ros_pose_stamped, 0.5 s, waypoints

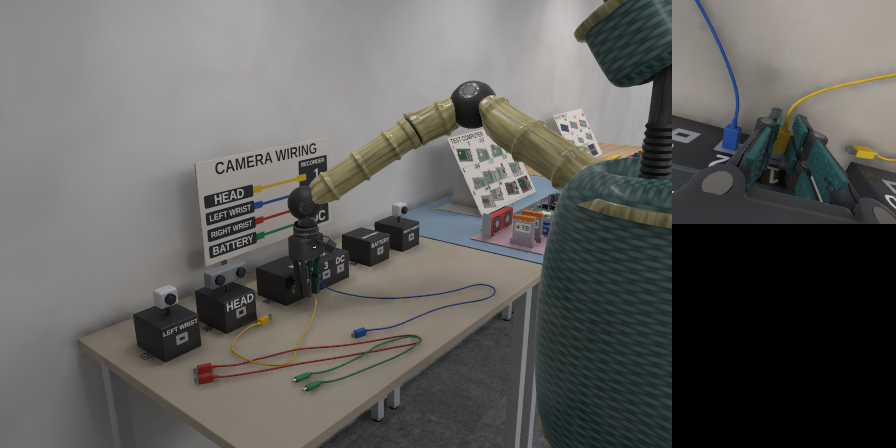R 837 -53 876, 1 1 -100, 5 100 1, 17. Base. Camera -122 969 1485, 61 -73 -30, -77 -63 -3
pose: {position: {x: 0.8374, y: -0.0530, z: 0.8760}, orientation: {x: 0.023, y: 1.000, z: 0.003, w: 0.007}}
gripper: {position: 0.0170}
base: {forward: 0.0000, left: 0.0000, turn_left: 0.000}

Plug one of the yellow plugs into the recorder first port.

pose: {position: {x: 0.8551, y: -0.0541, z: 0.8766}, orientation: {x: 0.023, y: 1.000, z: 0.004, w: 0.011}}
gripper: {position: 0.0090}
